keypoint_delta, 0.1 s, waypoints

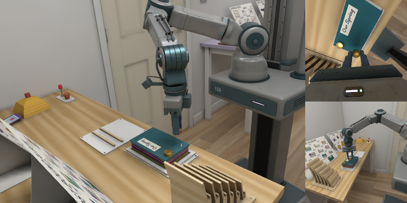R 40 409 688, 0 100 0, 28 0 96, 24. Base. Camera 515, -4 41 91, 100 9 0

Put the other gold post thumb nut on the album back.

R507501492506499523493499477 B500500500
